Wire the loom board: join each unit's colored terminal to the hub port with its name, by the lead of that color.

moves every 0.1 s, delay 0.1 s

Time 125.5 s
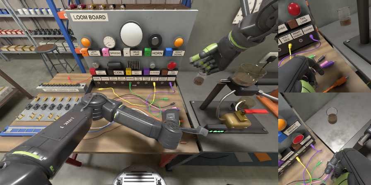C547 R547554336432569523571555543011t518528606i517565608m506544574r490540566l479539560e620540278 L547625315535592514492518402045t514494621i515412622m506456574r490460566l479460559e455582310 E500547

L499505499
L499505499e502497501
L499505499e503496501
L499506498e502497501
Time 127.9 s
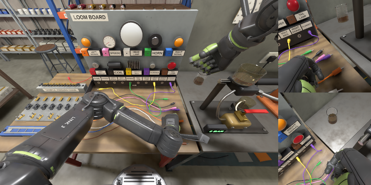C547 R547554336432569523571555543011t518528606i517565607m506544574r490540566l479539560e620540278 L545627308537593508492512401014t517473606i517432608m506456574r490460566l479460559e456581310 E500547

L496502500495500499500t501500500i500503500m501500500r499500500l500501500
L496502500495500499500t500500499i500502500
L496502500495500499500t501493498i501507498m500500499r500500499l500500499
L496501500495500499500t500499500i500499500m499500500r500500501l500500501
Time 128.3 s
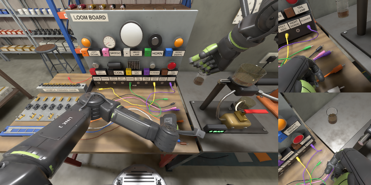C547 R547554336432569523571555543011t518528606i517565608m506544574r490540566l479539560e620540278 L544628308538593502492506400010t518472605i518437607m507456574r490460565l478461559e453582310 E500547

L496502500495500499500t500500501r500500501l500500501
L497501500496500499500m500500501r500500501
L498500499
hold
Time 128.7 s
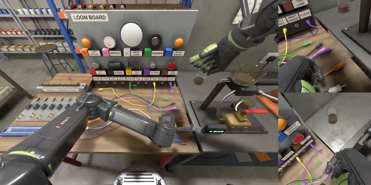C547 R547554336432569523571555543011t518528606i517565607m506544574r490540566l479539560e620540278 L544629308539592497492500400011t518471606i518434607m506456574r490460566l478461560e450583310 E500547

hold
hold
L501500499
L503501499e504509496
L504501498500499500500e504514494
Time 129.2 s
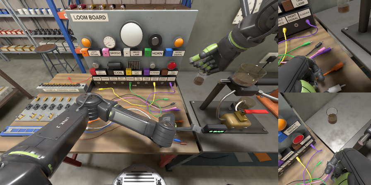C547 R547554336432569523571555543011t518528606i517565607m506544574r490540566l479539560e620540278 L544630308539592497492500400011t518472606i518434607m506456574r490460566l478461560e451584310 E500547

L504501497e505512494
L505501497e505510495
L504502498e504510495
L502503499e502511494
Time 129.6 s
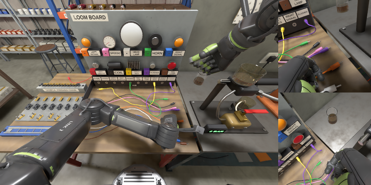C547 R547554336432569523571555543011t518528606i517565607m506544574r490540566l479539560e620540278 L546631308538592497493500400011t518472606i518434607m506456574r490460566l478461560e453589307 E500547

L500503499e500511494
L499504499
L499505499
L499504499
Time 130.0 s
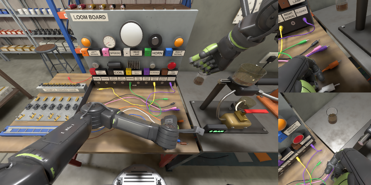C547 R547554336432569523571555543011t518528606i517565607m506544574r490540566l479539560e620540278 L547633307539592497493500400011t518472606i518434607m506456574r490460566l478461560e452592306 E500547

L499504499
L499504499
L499505499
L499505500
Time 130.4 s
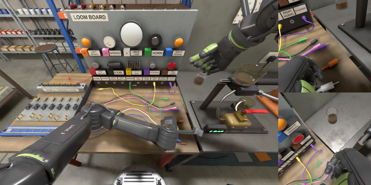C547 R547554336432569523571555543011t518528606i517565608m506544574r490540566l479539560e620540278 L547635307539592497493500400011t518472606i518434607m506456574r490460566l478461560e452593305 E500547

L499499499
hold
hold
hold
